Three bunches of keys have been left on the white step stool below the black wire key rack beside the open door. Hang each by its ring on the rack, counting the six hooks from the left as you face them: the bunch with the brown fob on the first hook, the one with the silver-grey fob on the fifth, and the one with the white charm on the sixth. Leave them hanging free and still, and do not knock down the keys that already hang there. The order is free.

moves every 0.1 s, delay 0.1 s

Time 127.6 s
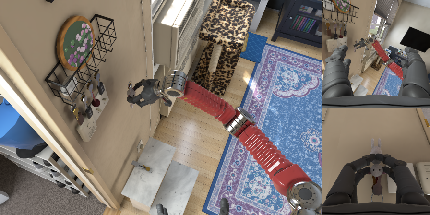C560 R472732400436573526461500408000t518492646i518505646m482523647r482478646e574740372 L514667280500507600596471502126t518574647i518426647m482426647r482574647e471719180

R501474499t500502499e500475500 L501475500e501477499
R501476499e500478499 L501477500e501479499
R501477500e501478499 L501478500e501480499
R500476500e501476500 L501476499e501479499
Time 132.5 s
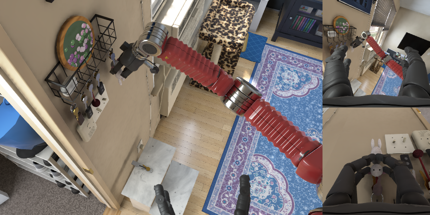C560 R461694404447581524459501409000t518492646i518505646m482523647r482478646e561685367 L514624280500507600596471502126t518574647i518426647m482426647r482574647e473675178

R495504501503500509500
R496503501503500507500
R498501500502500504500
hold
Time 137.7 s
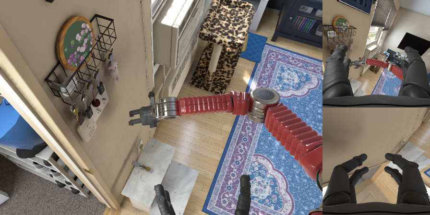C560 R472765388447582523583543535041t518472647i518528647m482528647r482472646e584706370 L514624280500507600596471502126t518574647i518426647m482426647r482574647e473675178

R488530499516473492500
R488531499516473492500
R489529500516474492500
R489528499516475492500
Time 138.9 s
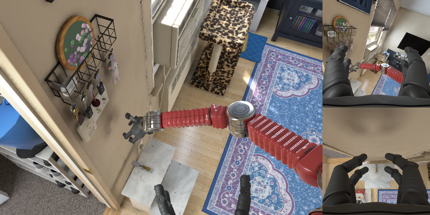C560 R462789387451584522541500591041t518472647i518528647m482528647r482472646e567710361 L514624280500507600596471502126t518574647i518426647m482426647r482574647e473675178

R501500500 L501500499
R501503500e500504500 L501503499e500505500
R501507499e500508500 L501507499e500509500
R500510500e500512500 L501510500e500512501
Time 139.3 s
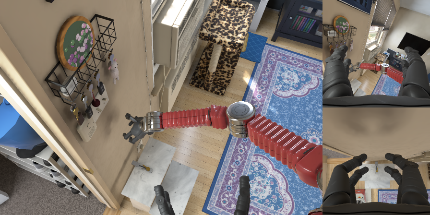C560 R463791387451584523541500591041t518472647i518528647m482528647r482472646e567712361 L514626280500507600596471502126t518574647i518426647m482426647r482574647e473677178

R500513500e500515500 L501513500e500515500
R501516500e501519500 L502516500e500518500
R501519499e501520500 L502519499e500521500
R501522500e500522499 L501523499e500524500
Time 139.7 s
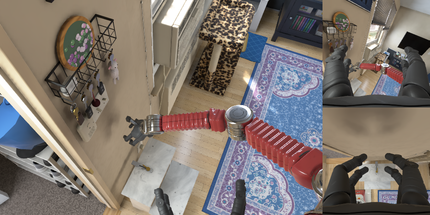C560 R463799387451584523541500591041t518472647i518528647m482528647r482472646e567719361 L514634280500507600596471502126t518574647i518426647m482426647r482574647e473685178

R500524500e499524498 L501525500e500526499
R500525500e499525498 L501525500e500526499
R501523499e500524500 L501523499e500524500
R501521499e501522500 L501521499e500523500
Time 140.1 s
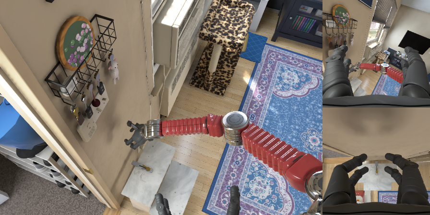C560 R462810387451584522541500591041t518472647i518528647m482528647r482472646e567729360 L514644280500507600596471502126t518574647i518426647m482426647r482574647e473695178

R501519499e501521501 L501520499e500521500
R500520499e500522500 L501520500e499522500
R501521500e500522500 L501521500e499522501
R501520500e500522501 L501520500e499522501
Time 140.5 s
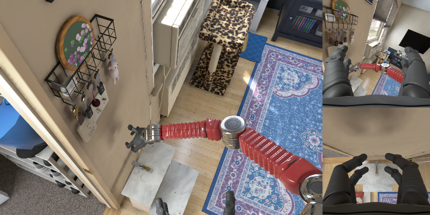C560 R463819387451584523541500591041t518472647i518528647m482528647r482472646e567739360 L514654280500507600596471502126t518574647i518426647m482426647r482574647e472705178

R500519500e501521501 L501519499e499521501
R501521500e500523501 L501521499e499522500
R501521499e501523501 L501521500e499522501
R501521500e501523501 L501521500e499522501
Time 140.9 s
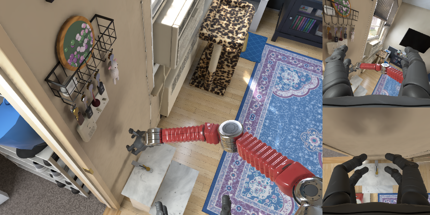C560 R463829387451584523541500591041t518472647i518528647m482528647r482472646e567748361 L514663280500507600596471502126t518574647i518426647m482426647r482574647e472714178

R501520500e500522501 L502520500e499522501
R501519500e500521501 L501519499e499521501
R500518500e500521501 L501519499e499520501
R501519500e501522502 L501519500e498521501
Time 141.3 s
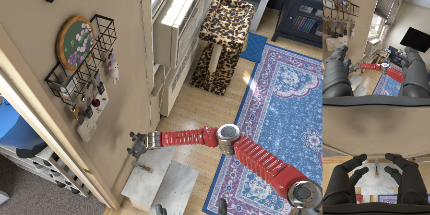C560 R463838387451584522541500591041t518472647i518528647m482528647r482472646e567757361 L514672280500507600596471502126t518574647i518426647m482426647r482574647e471723179

R501519500e501521503 L501519500e498520502
R501521500e501522502 L501521500e498522501
R501521500e500523502 L501521499e498522501
R501521499e501523502 L500520499e498522502
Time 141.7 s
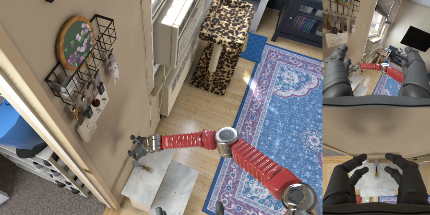C560 R463847387451584523541500591041t518472647i518528647m482528647r482472646e567767362 L514681280500507600596471502126t518574647i518426647m482426647r482574647e471732179

R501520499e501523502 L501521500e498522502
R501519499e501522502 L501520500e498521502
R501518500e500521502 L501518500e497520502
R500518500e500520502 L501517499e497519502
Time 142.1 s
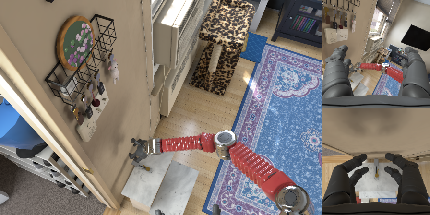C560 R463855387451584522541500591041t518472647i518528647m482528647r482472646e568774363 L513689280500507600596470502126t518574647i518426647m482426647r482574647e470739180

R500520500e500522502 L502520499e497520502
R501520500e500523503 L501521500e497521502
R501520500e501522503 L501520500e497521503
R501519500e500522503 L501519500e497520503
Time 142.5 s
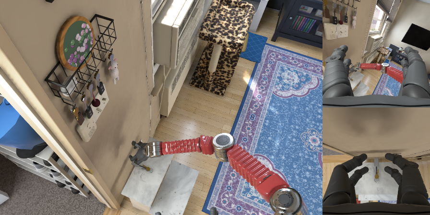C560 R463865387451584523541500591041t518472647i518528647m482528647r482472646e568785364 L513699280500507600596471502126t518574647i518426647m482426647r482574647e468749181

R500519499e500522503 L501519499e497520502
R500520499e500523503 L501520499e496521503
R500519499e501523503 L501520500e496520503
R501519500e501522503 L501520500e496520503
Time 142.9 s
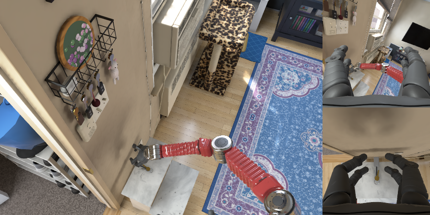C560 R463874387451584522541500591041t518472647i518528647m482528647r482472646e568795366 L513708280500507600596470502126t518574647i518426647m482426647r482574647e467758182

R501519500e501522503 L501520499e496520503
R500519500e500522503 L501519499e496520503
R501519500e501522504 L502519500e496519504
R501517500e501522504 L502518500e495517504
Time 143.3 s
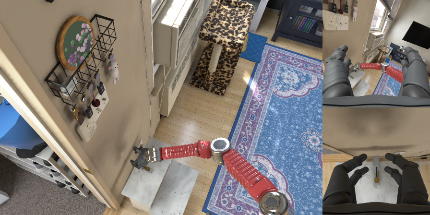C560 R463882387451584522541500591041t518472647i518528647m482528647r482472646e568802367 L513716280500507600595470502126t518574647i518426647m482426647r482574647e466764183

R500515500e502521505 L502516499e495516504
R500512500e502520505 L501513499e495514505
R500509500e502515504 L501509499e496510504
R501505500e501510502 L502506499e498507502
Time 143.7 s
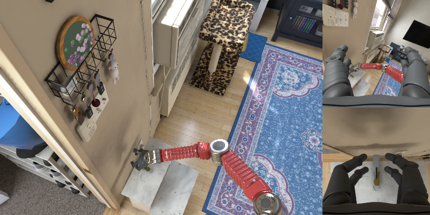C560 R463889387451584523541500591041t518472647i518528647m482528647r482472646e569812369 L514723280500507600595470502126t518574647i518426647m482426647r482574647e463772186

R500501499e500505500 L503503499
hold
R500500500 L501500500
hold
hold
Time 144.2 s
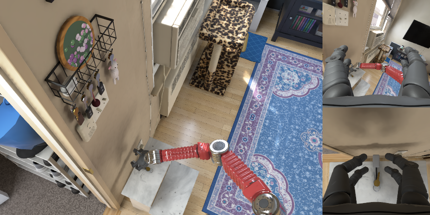C560 R462889387451584523541500591041t518472647i518528647m482528647r482472646e569813369 L514724280500507600596471502126t518574647i518426647m482426647r482574647e463772186

hold
R498508500
R496517501500500501500
R494525502
R494528503
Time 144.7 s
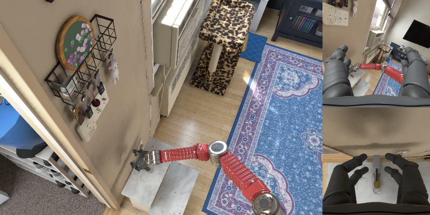C560 R461894388450584522541500591041t518472647i518528647m482528647r482472646e566816366 L514724280500507600596471502126t518574647i518426647m482426647r482574647e463773186

R496525501
R499519500
R500512500
R500509500
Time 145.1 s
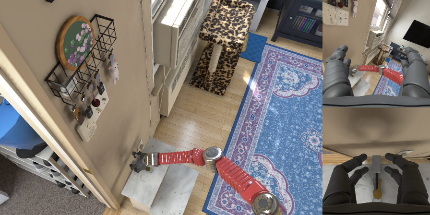C560 R459904388450584522541500591041t518472647i518528647m482528647r482472646e562820361 L514724280500507600596471502126t518574647i518426647m482426647r482574647e463773186

R500504500
hold
hold
R502500500
R502499500t500502500i500497500m500499501r500501501
